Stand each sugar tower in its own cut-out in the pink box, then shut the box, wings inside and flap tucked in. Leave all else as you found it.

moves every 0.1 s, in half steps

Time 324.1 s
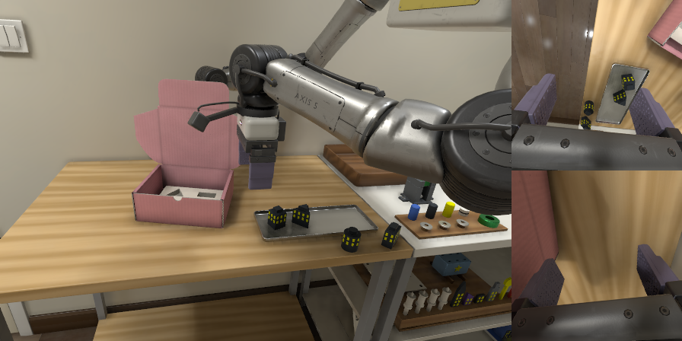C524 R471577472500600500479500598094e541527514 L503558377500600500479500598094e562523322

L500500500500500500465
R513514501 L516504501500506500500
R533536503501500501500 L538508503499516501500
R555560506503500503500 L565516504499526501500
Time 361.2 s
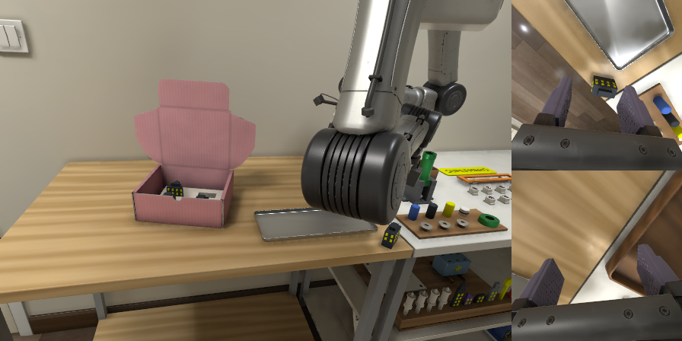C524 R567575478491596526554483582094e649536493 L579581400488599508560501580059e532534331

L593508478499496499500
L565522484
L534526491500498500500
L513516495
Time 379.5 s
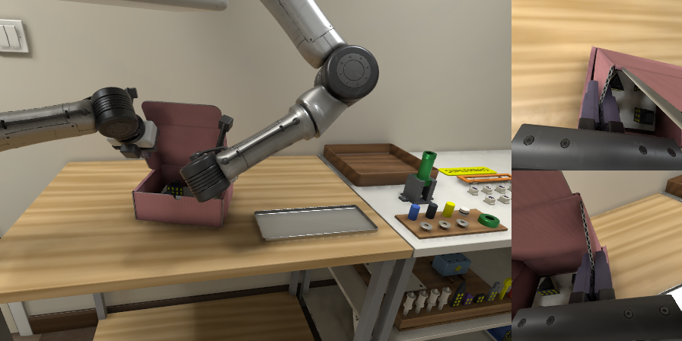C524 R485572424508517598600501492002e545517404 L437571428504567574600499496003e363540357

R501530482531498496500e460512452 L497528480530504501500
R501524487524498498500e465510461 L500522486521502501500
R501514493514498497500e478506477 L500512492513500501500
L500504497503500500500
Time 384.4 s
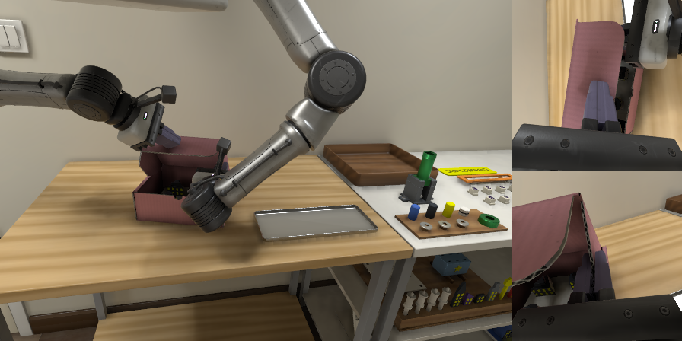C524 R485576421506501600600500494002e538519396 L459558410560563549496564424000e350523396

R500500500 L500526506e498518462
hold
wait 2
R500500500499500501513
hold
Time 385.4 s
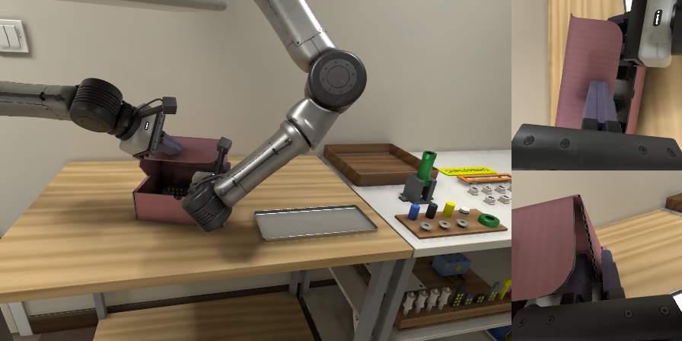C524 R485576421506502600600501494015e538519396 L460561410561561551496566425000e350525391

R498500487
R496500463e485490464 L499498501e497504489
R496498441e476482444 L499496501e498506484
R495498429
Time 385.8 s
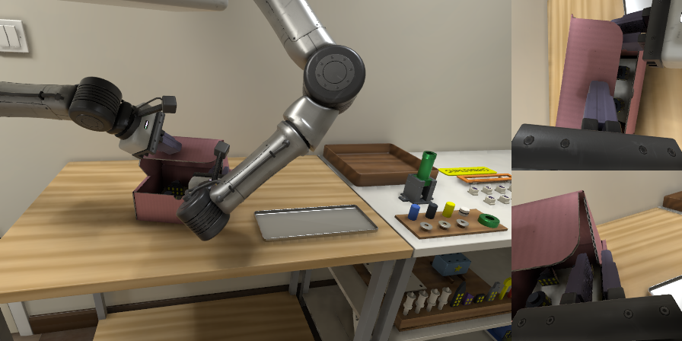C524 R484575413506502600600501494015e535517390 L460560410561561551496566425000e350526389

R510502446493500499500
R532506478480500501500
R554508504470500502500
R563510521465500502500e567464536
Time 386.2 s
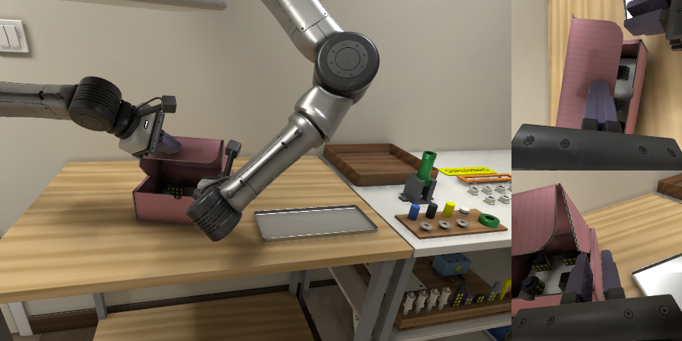C524 R491577409506517598600500494015e539512388 L459560410560561551496566425000e350526389

R563512529465500502500e571464548
R563512532462500502500
R556508537462500502500e567462560
R549504541462500502500e563472587
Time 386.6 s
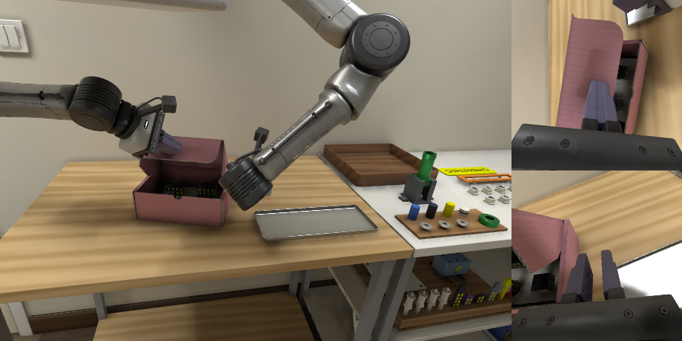C524 R504579416506543590600500494015e553504398 L459560410560561551496566425000e350526389

R538502550465500502500e555484610
R528498557465500502500e544488625
R519496565465500502500e536486633
R512492569462500502500e529480632
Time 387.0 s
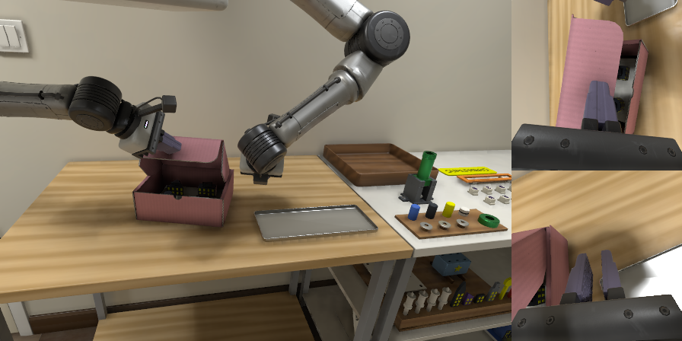C524 R509578428505565576600500494015e563501423 L459560410560561551496566425000e350526389

R503488575462500502500e519476637
R495484578462500502500e509470636
R488484582463500501485
R481486581463500501500
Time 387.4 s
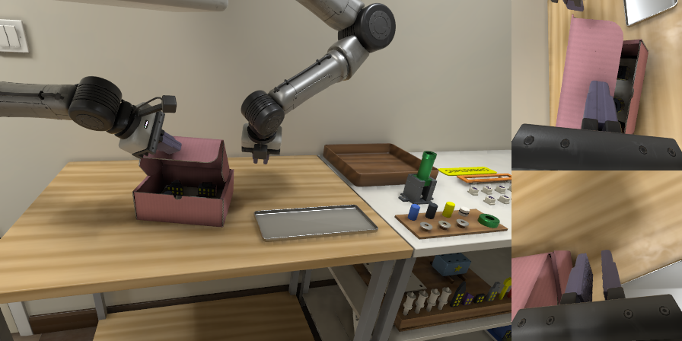C524 R508575444504583555600500494015e566495451 L459560410560561551496566425000e350526389

R475490576463500504500
R469494567463500504500
R463500556462502502500
R456506546462502502500
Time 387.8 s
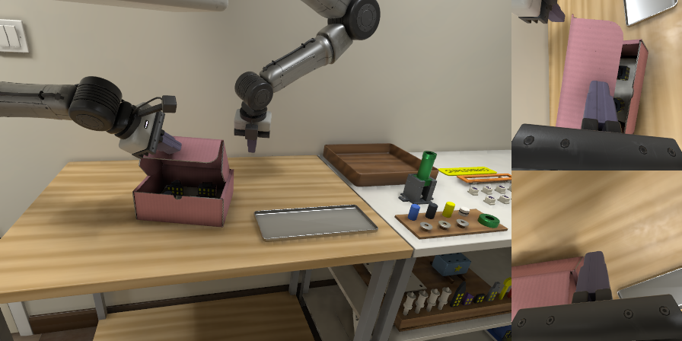C524 R501574457502595531600500493000e563487471 L459560410560561551496566425000e350526389

R450514538462500502500
R446522528462500502500
R438530519462500502500
R429536508462500502500
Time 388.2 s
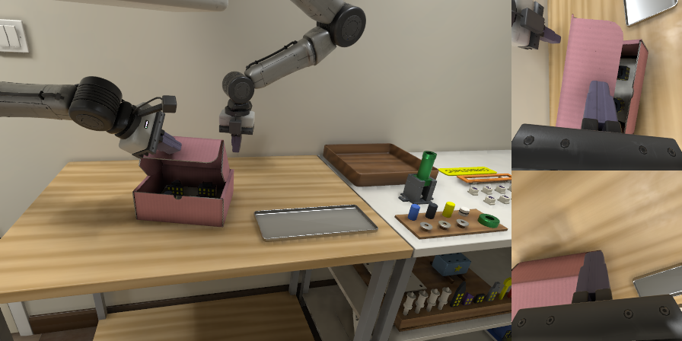C524 R489579463500600505600500493000e557490479 L459560410560561551496566425000e350526389

R425540498462500502500
R421542491462500502500
R419546489462500502500e442576500
R418548488462500502500
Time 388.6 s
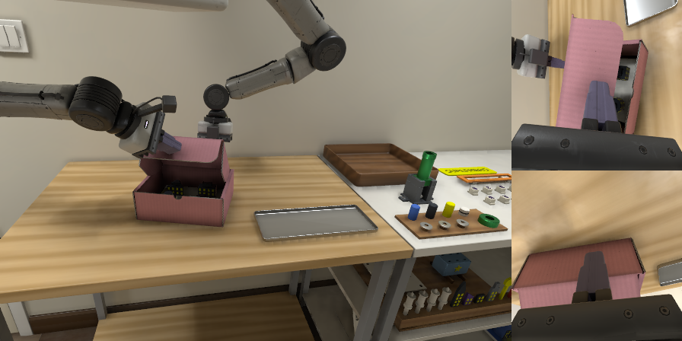C524 R472589461499598478600500494000e547505479 L459560410560561551496566425000e350526389

R432546479470500502500
R457540464482500502500
R481530465490500502500 L501508499
R494514480 L501518496501500499500e499512475
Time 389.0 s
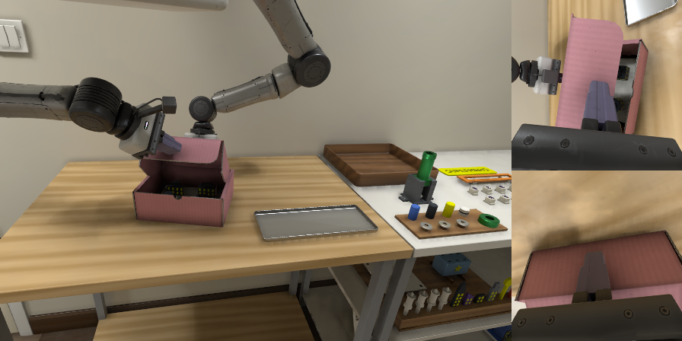C524 R464596456497594466600500494000e539516476 L459561410561561551496566425000e350526389

R501504493 L500530492504500498500e500520450
L500538486506500500500e501526435
L500544489507500501500e505526428
L500546494508500500500e508524436
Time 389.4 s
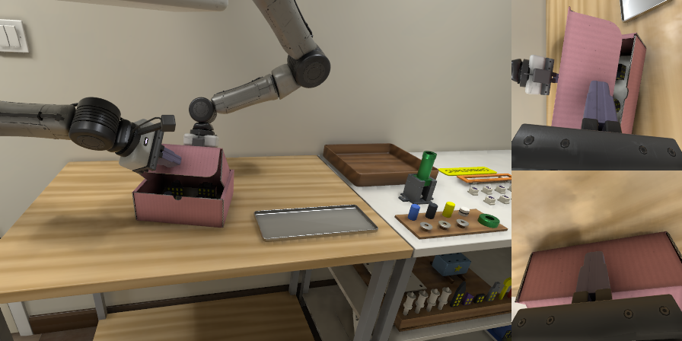C524 R464596456497594466600501494000e538517475 L459569408561559553496569428000e350531377

L499546499510500498500
L499546504511500500500
L499546504510498501500
L500546503507498501500
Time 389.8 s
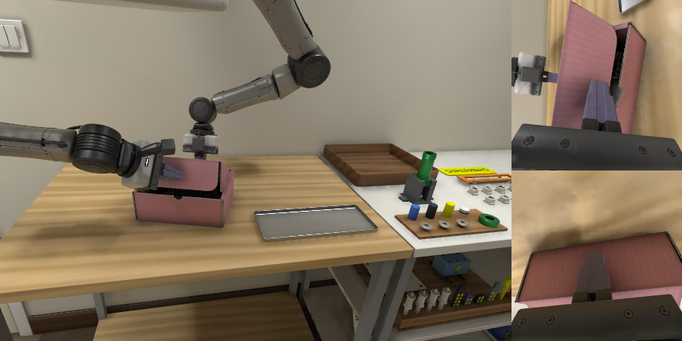C524 R464596456497594466600501494000e538517475 L459578408561555557496574433000e352534369

L500544500506498500500
L500536500506500500500
L499526499
hold
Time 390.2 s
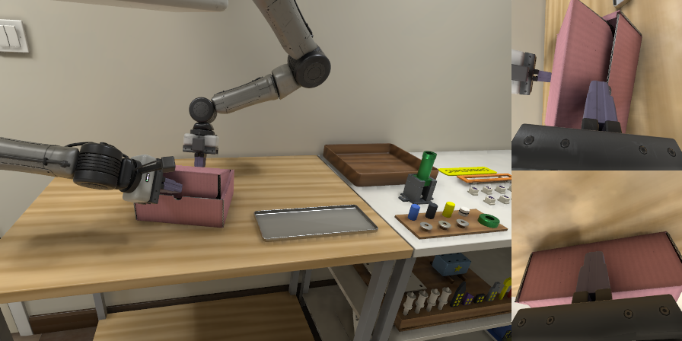C524 R464596456497594466600501494000e538517475 L459584408561553559496576435000e355536363

R500500497 L500504503
hold
hold
R503470506
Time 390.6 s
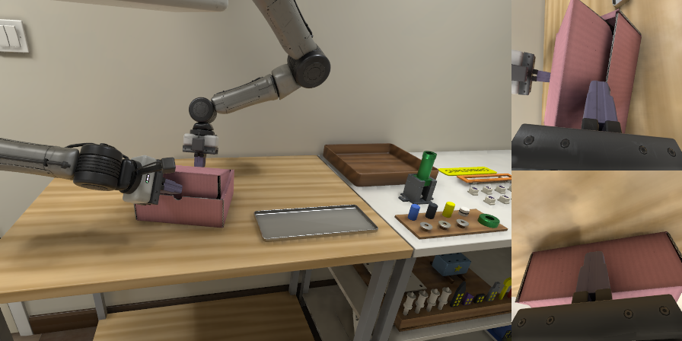C524 R464596456497594466600501494000e538517475 L459584408561553559496576435000e355536363

R503440511
R503418508
R501416493
R499426455
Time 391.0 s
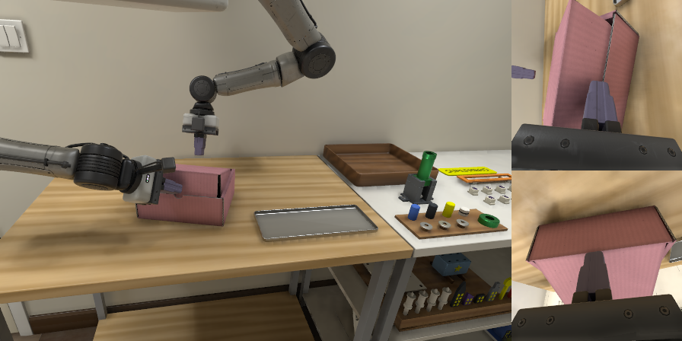C524 R464580455497594466600501494000e542511480 L459585408561553559496576436000e355536363

R496446419
R493472400 L500500500
R493494400
R493514414
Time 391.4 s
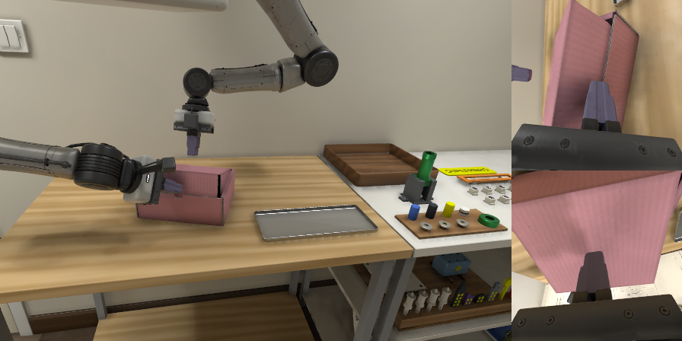C524 R463575436497594466600501494000e542515472 L459585408561553559496576435000e355536363

R494528431
R497528453 L500500497
R498518470
R499510480 L500496492
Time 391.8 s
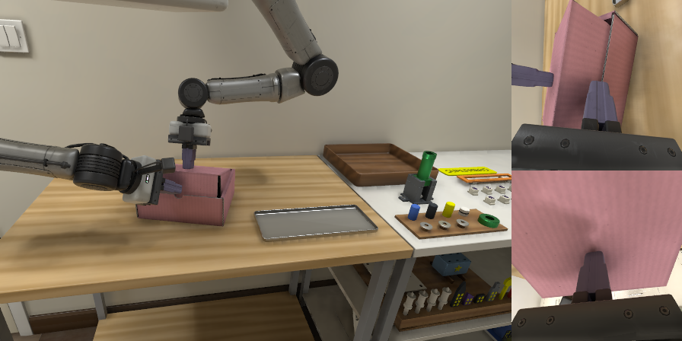C524 R462580427497594466600501494000e541521464 L459585408561553559496576435000e355536363

R499510480 L500492486
R498516476 L498488473
R498520479 L498482465e491496483
R500524486 L496476458e488494478
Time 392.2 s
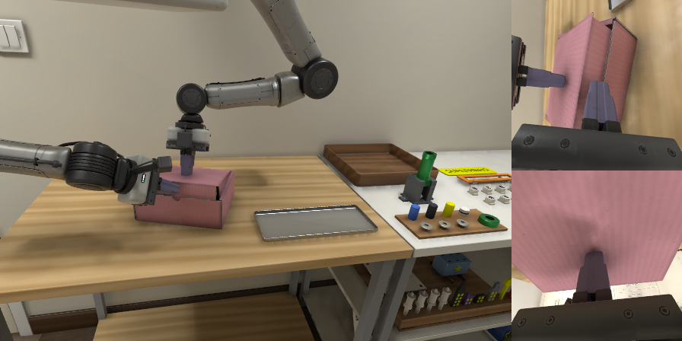C524 R462583423497594466600501494000e540523460 L459581402561553559496576435000e354535360

R500526492 L497472456e488494472
R500524494 L499474460
R501518496 L499478469e495498465
R501512499 L499484477e498498465
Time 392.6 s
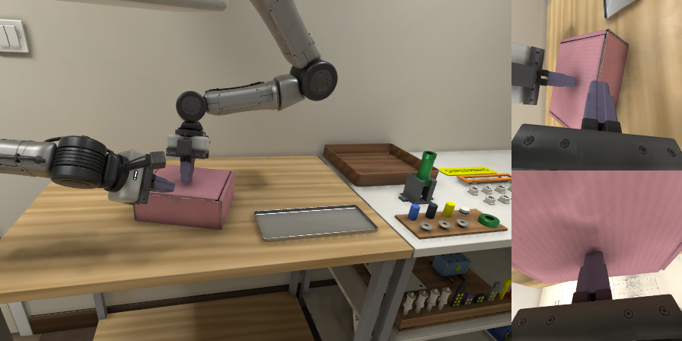C524 R462587422497594466600501494000e540524459 L459576394561553559496576435000e352534354

R501508499 L498488484e499498469
L500492494
L500496497
hold
hold
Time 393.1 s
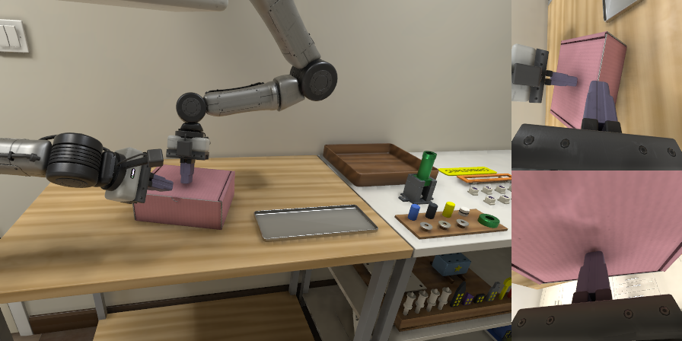C524 R462587422497594466600501494000e540524459 L458575393561553559496576435000e352534350

R501478499e502496510 L500490497500500500540
R501454499499500499540 L500480494500500500540
R499428501500500500540 L500470489500500500540
R499418501500500500540 L500466489500500500540
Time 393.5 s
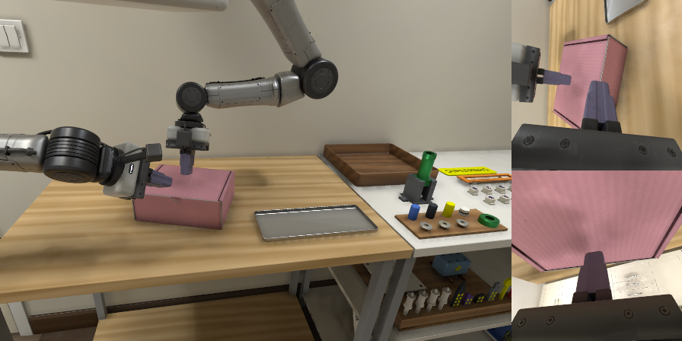C524 R462579422497594466600500494000e541522461 L458571392561553559496576435001e351534350

R500424500500500500540 L500468489500500500540
R501442501500500500540 L500476492500500500540
R500466500500500500540 L500486494500500500540
R500488500500500500540 L500494497500500500540
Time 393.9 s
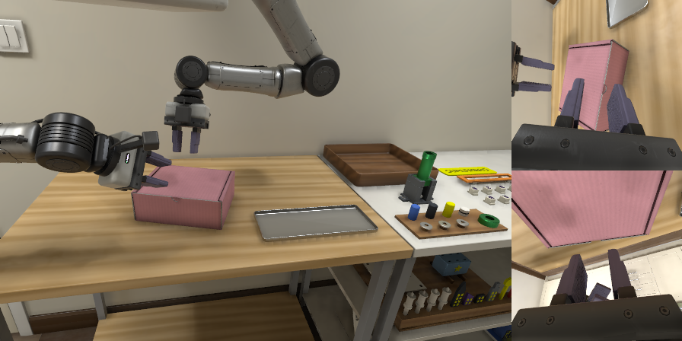C524 R462566422497594466600501494034e541521462 L458566390561553559496576435037e350533349

R500500500500500500540 L500498500500500500540
R500502500500500500540 L500500500500500500540
R500500500500500500540 L500500500500500500539
R500500500500500500533
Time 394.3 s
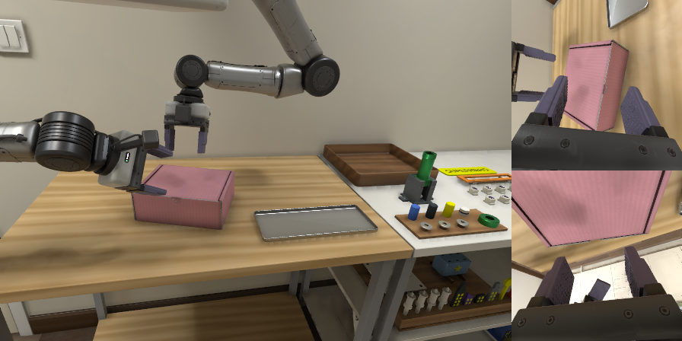C524 R462566422497594466600501494070e541521462 L458566390561553559496576435073e350533349

hold
hold
hold
hold
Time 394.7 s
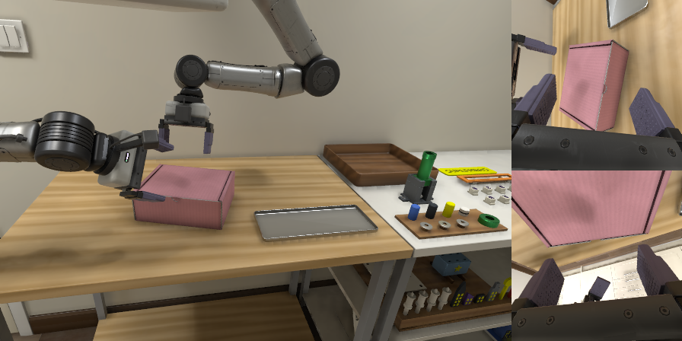C524 R462566422497594466600501493094e541521462 L458566390561553559496576435094e350533349

hold
hold
hold
hold
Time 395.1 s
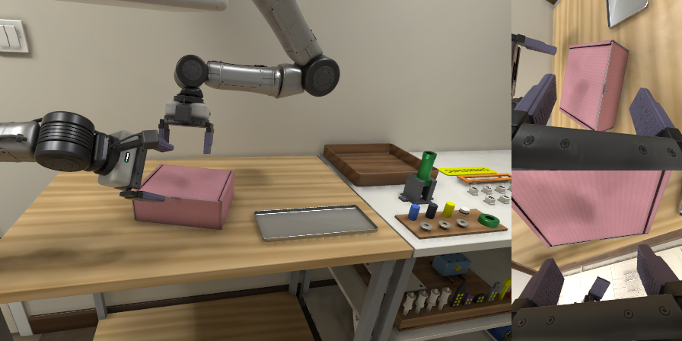C524 R462566422497594466600501493094e541521462 L458566390561553559496576435094e350533349

hold
hold
hold
hold
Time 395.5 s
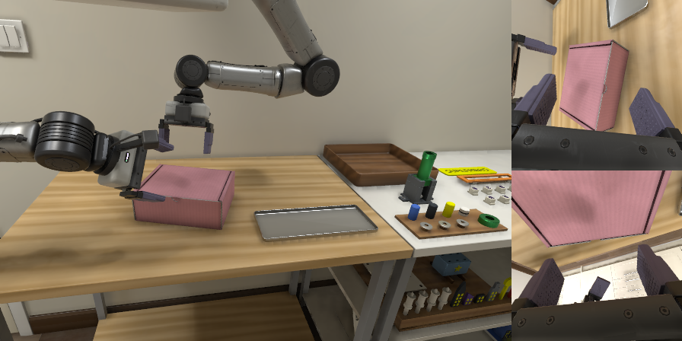C524 R462566422497594466600501493094e541521462 L458566390561553559496576435094e350533349

done
